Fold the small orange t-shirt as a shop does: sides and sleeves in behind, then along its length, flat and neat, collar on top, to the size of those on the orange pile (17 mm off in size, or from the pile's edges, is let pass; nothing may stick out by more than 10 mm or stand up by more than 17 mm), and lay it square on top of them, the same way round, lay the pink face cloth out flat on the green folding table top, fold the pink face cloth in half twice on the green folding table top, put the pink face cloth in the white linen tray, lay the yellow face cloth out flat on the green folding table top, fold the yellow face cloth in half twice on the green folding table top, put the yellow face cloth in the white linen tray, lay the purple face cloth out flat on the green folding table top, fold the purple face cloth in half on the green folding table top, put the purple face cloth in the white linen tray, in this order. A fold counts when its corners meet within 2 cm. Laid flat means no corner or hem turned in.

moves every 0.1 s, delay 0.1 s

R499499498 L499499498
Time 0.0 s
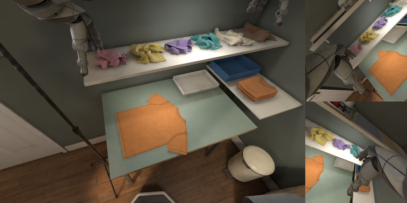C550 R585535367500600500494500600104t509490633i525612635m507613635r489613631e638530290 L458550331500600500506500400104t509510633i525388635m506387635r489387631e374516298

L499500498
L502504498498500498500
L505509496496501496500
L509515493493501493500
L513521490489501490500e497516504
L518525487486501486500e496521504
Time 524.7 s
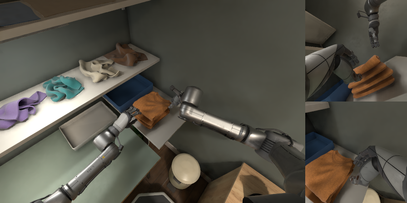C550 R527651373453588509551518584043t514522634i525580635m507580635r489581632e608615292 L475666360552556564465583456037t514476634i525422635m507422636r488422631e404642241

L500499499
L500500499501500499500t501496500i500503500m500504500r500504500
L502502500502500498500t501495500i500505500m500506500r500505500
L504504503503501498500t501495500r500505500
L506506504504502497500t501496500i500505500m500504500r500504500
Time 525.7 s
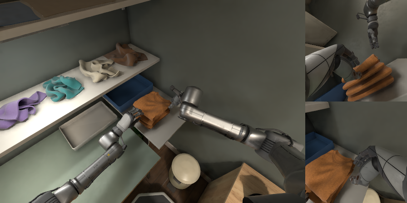C550 R527651373453588509551518584043t514522634i525580635m507580635r489581632e608615292 L480670364558547567469588464024t515469634i525429635m507429635r489429631e409642247

L508500507m500499500
L508499508
L508499508t499505501
L507500507t499505501
L505500505t499506501
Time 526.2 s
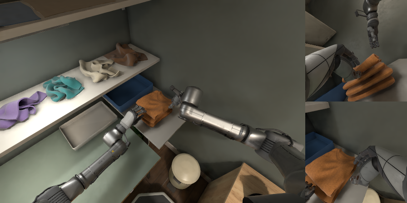C550 R528651373453588509551518584043t514522634i525580635m507580635r489581632e608615292 L484670368558547567469588465021t516467634i525430635m507429635r489429631e413643252

L503500502
Lt499507501
Lt499507501
Lt499508501
hold
L500499499499500501500t499508502
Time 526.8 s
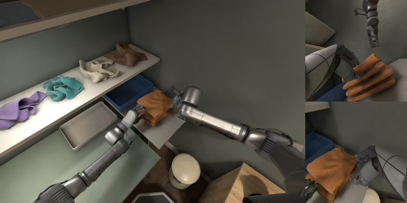C550 R527651373453588509551518584043t514522634i525580635m507580635r489581632e608615292 L485670370558547567469588464021t516467634i525430635m507429635r489429631e414643254

L499496499498500502500
L498494499497500503500t499507502
L499494499497500503500
L501495500t500499500
L503497502499500500500t501495499
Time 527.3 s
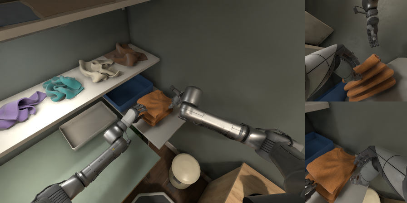C550 R527651373453588509551518584043t514522634i525580635m507580635r489581632e608615292 L485668370556552565466585461029t514475636i525430635m507429635r489429631e412642253

L506498505
L507499506t501496499
L507499506
L506499506
L505499505
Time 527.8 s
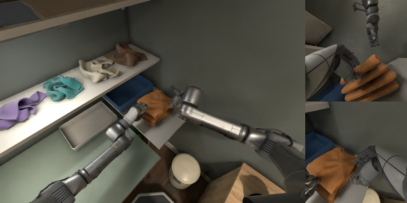C550 R527651373453588509551518584043t514522634i525580635m507580635r489581632e608615292 L488668372556553564466585460024t515470635i525430635m507429635r489429631e415642256

L505499505
L505499504
L504499502
L502499501
hold
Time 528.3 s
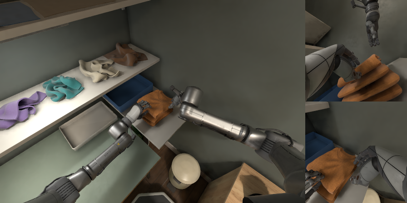C550 R527651373453588509551518584043t514522634i525580635m507580635r489581632e608615292 L491668375556553564466585460023t515469634i525430635m507429635r489429631e417642259

hold
hold
L499500499
L499502498
L499503498
L499503498
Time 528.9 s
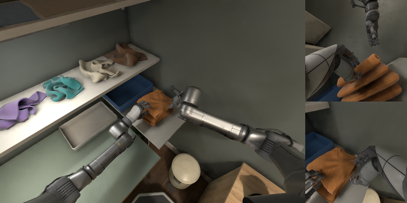C550 R527651373453588509551518584043t514522634i525580635m507580635r489581632e608615292 L491669376556553564466585460023t515469634i525430635m507429635r489429631e418642259

L499503499
L499503499t500502500
Lt499504501
Lt499505501
Lt499506501
Lt499507501
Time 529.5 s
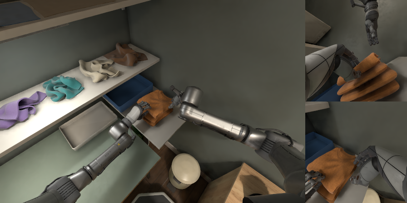C550 R527651373453588509551518584043t514522634i525580635m507580635r489581632e608615292 L491670376556553564466585460021t516467634i525430635m507429635r489429631e418642259

hold
L499500498t499507501
L498500497t499507501
L497500496
L496500496t499507501
L496500496
L496501496t499507501
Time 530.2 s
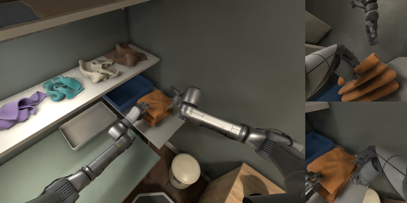C550 R527651373453588509551518584043t514522634i525580635m507580635r489581632e608615292 L490670375556553564466585460022t515468634i525430635m507429635r489429631e417642258

L497501496t499507502
L497501495
L497501495
L497500496t499508501
L497500497
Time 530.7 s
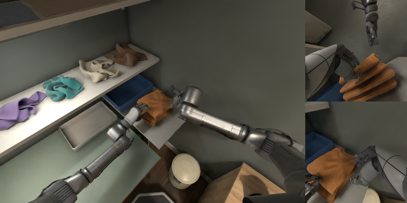C550 R527651373453588509551518584043t514522634i525580635m507580635r489581632e608615292 L489670373556553564466585460022t515468635i525430635m507429635r489429631e416642256

hold
L499501499t499508501
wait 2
L500501500
L502500502
L503500503
L504500504
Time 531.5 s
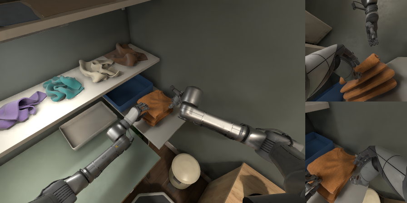C550 R527651373453588509551518584043t514522634i525580635m507580635r489581632e608615292 L488670373556553564466585460024t515469634i525430635m507429635r489429631e416642257

L504500504
L504500503t499506500
L504501503t499505500
L504501503
L504500503
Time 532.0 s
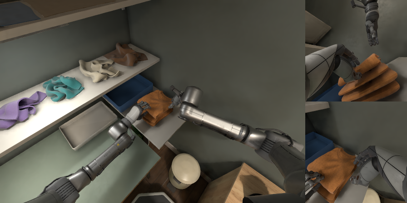C550 R527651373453588509551518584043t514522634i525580635m507580635r489581632e608615292 L490669375556553564466585460025t515471634i525430635m507429635r489429631e417642259

L504500503t499504501
hold
L501500500t499503501
hold
Lt500502500
Lt500499500m500501500r500502500
Lt501495500i500504500m500505500r500505500
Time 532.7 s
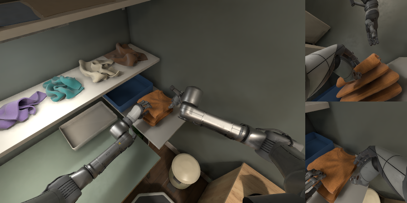C550 R527651373453588509551518584043t514522634i525580635m507580635r489581632e608615292 L492669377555553564466585460025t515471635i525430635m507429635r489429631e419642260

L501500500t501495500r500505500
Lt501495500i500504500m500505500r500505500
Lt501495500i500504500m500505500r500505500
Lt501495500i500504500m500505500r500505500
L500499499t501495500i500504500m500505500r500506500
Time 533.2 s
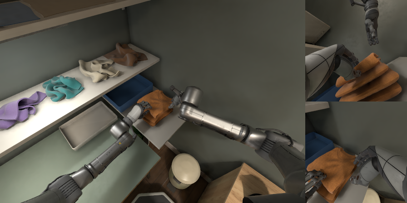C550 R527651373453588509551518584043t514522634i525580635m507580635r489581632e608615292 L492670377556553564466585460012t516464634i525435635m507436635r489436632e419642260

Lt501495500i500505500m500505500r500506500
L500499500t501495500i500505500m500506500r500506500
L500499500t501494500i500506500m500506500r500506500
Lt501492499i500506500m500507499r500506499
L500499499t501496499i500507499m500508498
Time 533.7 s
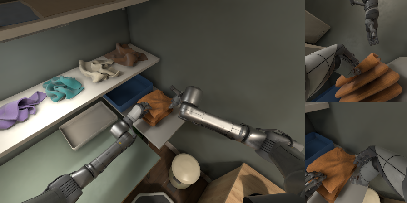C550 R527651373453588509551518584043t514522634i525580635m507580635r489581632e608615292 L492669377556553564466585460004t516461635i525440636m507441637r489444632e419642260

Lt501494498i499507498m499504498
Lt502487497m499505497r500501500
Lt503482495i498507497m499506497
Lt503479494i498508497m500507497
Lt503480494
Lt502480494m499508496
Lt502481494
Lt502481494
L500497499500500501500t502481494
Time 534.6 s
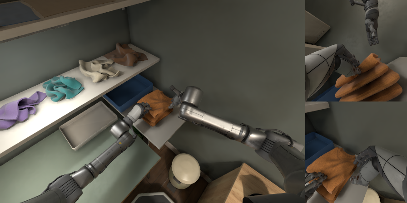C550 R527651373453588509551518584043t514522634i525580635m507580635r489581632e608615292 L492669377556553564466585460002t517461636i526443636m507442637r488448632e419642260

L499495498499500502500t502481494
L499492497498500502500t502481494
L499490497498500502500t502481494
L498489496497500502500t502481494
L498489496497500502500t502481494
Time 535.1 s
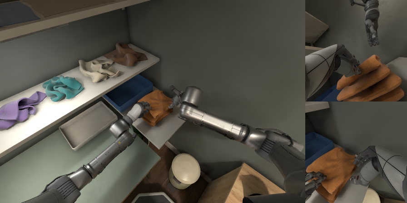C550 R527651373453588509551518584043t514522634i525580635m507580635r489581632e608615292 L492667376554556563463583458002t516461636i526443636m507443637r489448632e417642259

L498490496498500502500t502481494
L498491496498500502500t502481494
L498491495498500502500t502481494
L498491494498500502500t502481494
L498492494497500502500t502481494
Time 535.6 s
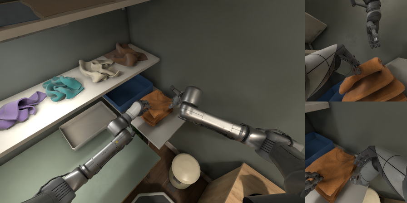C550 R527651373453588509551518584043t514522634i525580635m507580635r489581632e608615292 L491663375552561560460579454002t516461636i526443636m507443637r489448632e413641258

L497492494497500502500t502481494
L497493494498499502500t502481494
L497494494t502481494
L498494495499500501500t502481494
L499496496499500501500t502481494
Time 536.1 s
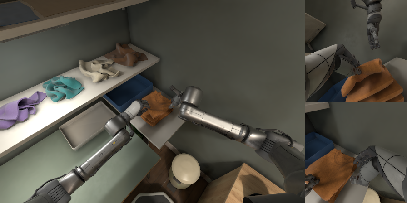C550 R527651373453588509551518584043t514522634i525580635m507580635r489581632e608615292 L490659372549566558458575450002t516461636i526443636m507443637r489448632e411641256

Lt502481494
L499499498t502481494
Lt502481494
Lt502481494
Lt502481494
L499498498t502481494
L497498496t502481494
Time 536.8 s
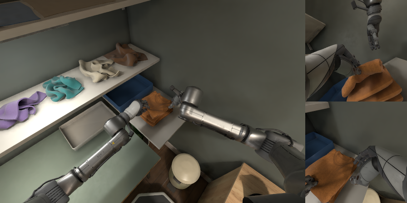C550 R527651373453588509551518584043t514522634i525580635m507580635r489581632e608615292 L490658371548567557457575449002t516461636i526443636m507443637r489448631e410641255

L496498495t502481494
L496497495t502481494
L496497495t502481494
L496498495t502481494
L496498495t502481494
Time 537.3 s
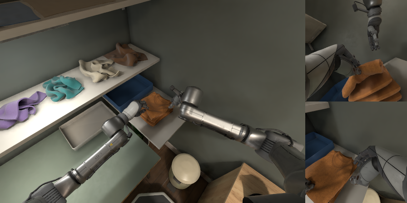C550 R527651373453588509551518584043t514522634i525580635m507580635r489581632e608615292 L488657369548567557457575449002t516461636i526443636m507443637r489448631e408641254

L496497495t502481494
L497497496t502481494
Lt502481494
Lt502481494
Lt502481494
Lt502481494
R500498499500499499500t499496500i500503500m500503500r500503500 Lt502481494
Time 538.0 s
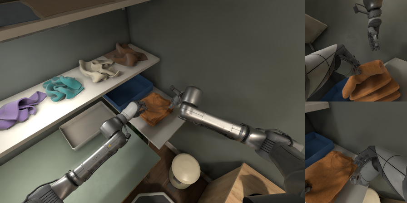C550 R527651373453588509551518584043t514522634i525580635m507580635r489581632e608615292 L486657367548567557457575449002t516461636i526443636m507443637r489448631e406640252

R499497500501496497500t499493500i500507500m500507500r500507500 L499499499t502481494
R498496502502493494500t498490500i500509500m500510500r500510500 Lt502481494
R498496503504491492500t498490500i500510500m500510500r500511500 Lt502481494
R497496504504489492500t498489500i500511500m500510500r500511500 Lt502481494
R496495504504489492500t498489500i500511500m500511500r500510500 Lt502481494
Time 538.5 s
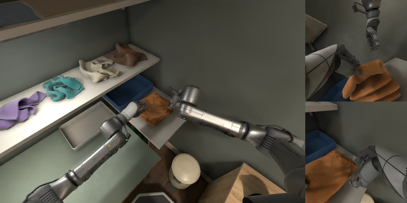C550 R527650374460591508544511589063t512512634i525590635m507591635r489591632e608613295 L486657367548567557457575449002t516461636i526443636m507443637r489448631e406640252

R496496504504488492500t498489500i500511500m500511500r500510499 Lt502481494
R496497504504488492500t498489500i500510500m500511500r500510499 Lt502481494
R496497504504488492500t498490500i500507501m500510500r500510500 Lt502481494
R495497505503489493500t499493499i500507500m500508500r500508500 Lt502481494
R495498505503488494500r500505500 Lt502481494
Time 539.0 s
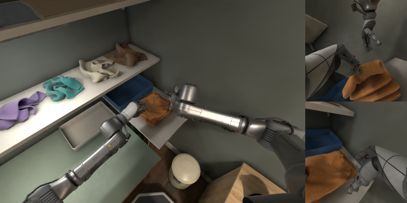C550 R526649377473596507523499597099t509493634i525608636m507608636r489608631e608608299 L486657367548567557457575449002t516461636i526443636m507443637r489448631e406640252

R494498504503488494500e501488510 Lt502481494
R494498504503488494500 Lt502481494
R494498505502488495500 Lt502481494
R494498505501488496500 Lt502481494
R494498505501488496500 Lt502481494
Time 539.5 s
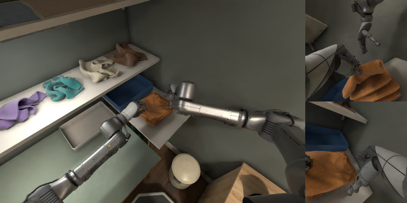C550 R523649381484598507497493600104t509490633i525612635m507613636r489613631e608602305 L486657367548567557457575449002t516461636i526443636m507443637r489448631e406640252

R493499505500487496500 Lt502481494
R491500506500486496500 Lt502481494
R489501507500485496500 L500500499t502481494
R488502508500484497500 Lt502481494
R487503508501482497500 L499500498t502481494
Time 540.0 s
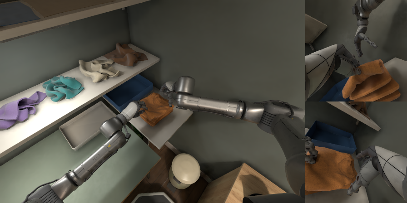C550 R519649384490599504473494596104t509490633i525612635m507613636r489613631e607596310 L486657367548567557457575449002t516461636i526443636m507443637r489448631e406640252

R487504508501482497500e490484516 L499501498t502481494
R487505508500483497500 Lt502481494
R488506508500483497500 L500501499501500499500t502481494
R489507507501484497500 L499502499t502481494
R490508506501487498500 L499502498501500499500t502481494
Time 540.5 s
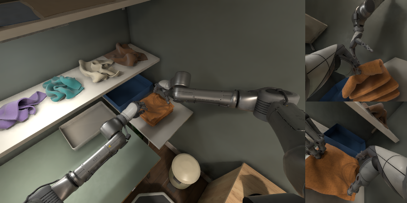C550 R512653389496600501442496582104t509490633i525612635m507613636r489613631e602588318 L486658367548566557457575449002t516461636i526443636m507443637r489448631e407641252

R491509505500489499500 L500502498t502481494
R494510503500492499500 L500503498501500499500t502481494
R497512502501495499500 L499504498502500499500t502481494
R498515500 L499506497502500498500t502481494
R500516498 L499507497502500498500t502481494
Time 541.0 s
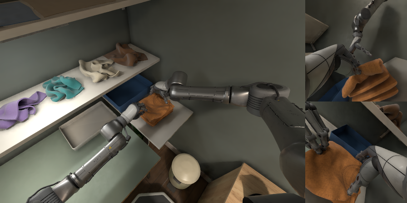C550 R508660392499600502428498569104t509490633i525612635m507613636r489613631e596585322 L486660367550564559459577451002t516461636i526443636m507443637r489448631e408641250

R500516498 L499507497503500498500t502481494
R500512499 L499505498t502481494
R500505499 L499503499501499499500t502481494
Lt502481494
R500499498 Lt502481494
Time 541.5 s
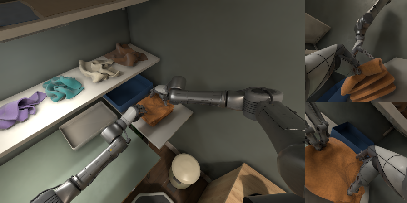C550 R508666392499600502428498569104t509490633i525612635m507613636r489613631e594590321 L486663366551560562462580454002t516461636i526443636m507443637r489448631e410642248

Lt502481494
Lt502481494
Lt502481494
Lt502481494
R501499498 Lt502481494
Lt502481494
R500499499 Lt502481494
Lt502481494
Lt502481494
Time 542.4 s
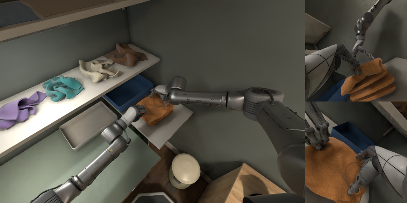C550 R508666392499600502428498569104t509490633i525612635m507613636r489613631e594590321 L485663366551560562462580454002t516461636i526443636m507443637r489448631e410642248

R500500499 Lt502481494
R500503498 Lt502481494
R500505498 Lt502481494
R500506499 Lt502481494
R500506499 Lt502481494
R500506498 Lt502481494
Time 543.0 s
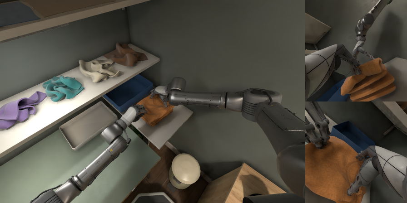C550 R508668392499600502428498569104t509490633i525612635m507613636r489613631e593591321 L486663366551560562462580454002t516461636i526443636m507443637r489448631e410642248

R500505498 Lt502481494
Lt502481494
Rm499500500 Lt502481494
Lt502481494
Lt502481494
R500501499m500499500 Lt502481494
R501501500 L501500500t502481494
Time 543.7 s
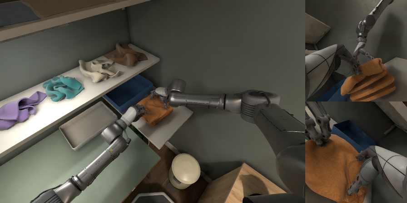C550 R508670392498600502428497569104t509490633i525612635m506613635r489613631e593593320 L486663366551560562462580454002t516461636i526443636m507443637r489448631e410642248

R503500501 L503501502t502481494
R504500502i499500500 L503501503t502481494
R504501503 L503501503t502481494
R504500503i499500500 L503501502t502481494
R504500502 L503501502t502481494
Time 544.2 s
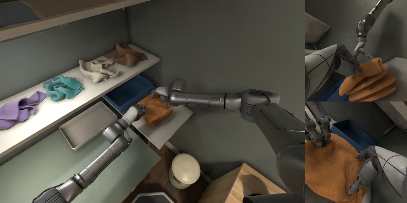C550 R510671393498600502428497569104t509490633i525613635m507613635r489613631e593592321 L487664368551560562462580454002t516461636i526443636m507443637r489448631e412643250

R504500502 L502501502t502481494
R503500502m499500500 L503501502t502481494
R503500502i500499500 L503501502t502481494
R503500502 L502500502t502481494
Lt502481494
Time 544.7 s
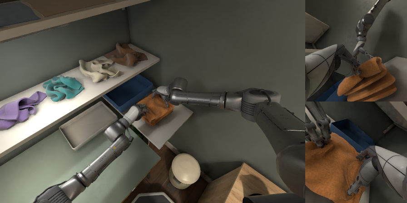C550 R511671395498600502428497569104t509490633i525613635m507613635r489613631e593591321 L488665370551560562462580454002t516461636i526443636m507443637r489448631e413643252

Rt500501500 Lt502481494
Lt502481494
Rt500502500i500499500 Lt502481494
Ri500498500 L500500499t502482494m500507496
Rt500502500i500496501 L500501498t501490496i499502498m500501497r500493501
Rt500502500i500495501 L499501497t499504498i500487501m500489499r500484501
